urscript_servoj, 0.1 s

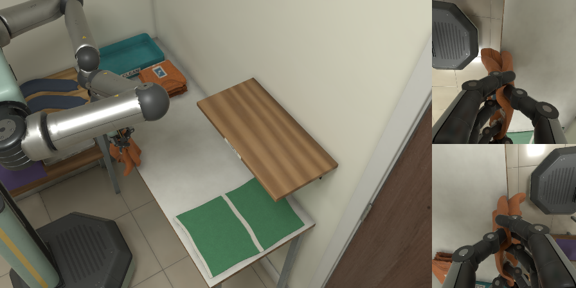R joints 98 18 -114 128 -68 -17 17, 384 -50 932, 17 5 -98, -99 0 -17, 1, tips 0 -4 143, 23 -3 144, 0 14 148, -23 2 146. L joints 86 22 -101 126 -81 -21 15, 385 53 928, 16 -5 -99, 99 2 16, 4, tips 0 7 143, 23 6 143, 0 -14 147, -23 -1 146. Torso joints 796. Base. Camera 152 -1052 2130, 33 53 -78, 85 -52 1
servoj([1.7102, 0.3092, -1.9834, 2.2274, -1.1951, -0.2927, 0.2913]) # right
rq_move(254) # right
set_thumb([0.000, -0.004, 0.143]) # right
set_index([0.023, -0.003, 0.144]) # right
set_middle([0.000, 0.014, 0.148]) # right
set_ring([-0.023, 0.002, 0.146]) # right
servoj([1.4981, 0.3890, -1.7686, 2.2067, -1.4132, -0.3595, 0.2545]) # left
rq_move(248) # left
set_thumb([0.000, 0.007, 0.143]) # left
set_index([0.023, 0.006, 0.143]) # left
set_middle([0.000, -0.014, 0.147]) # left
set_ring([-0.023, -0.001, 0.146]) # left
set_torso([0.796])
set_base([0.000, 0.000, 0.0000])

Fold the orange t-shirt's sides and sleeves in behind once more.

servoj([1.7038, 0.2701, -2.0155, 2.2519, -1.2186, -0.4223, 0.3607]) # right
rq_move(255) # right
set_thumb([0.000, 0.005, 0.138]) # right
set_middle([0.000, 0.003, 0.144]) # right
set_ring([-0.023, -0.001, 0.144]) # right
servoj([1.4994, 0.3569, -1.8169, 2.2329, -1.4257, -0.4880, 0.3283]) # left
rq_move(255) # left
set_thumb([0.000, -0.002, 0.139]) # left
set_index([0.023, 0.007, 0.143]) # left
set_middle([0.000, -0.004, 0.144]) # left
set_ring([-0.023, 0.003, 0.144]) # left
set_base([0.000, 0.000, -0.0003])
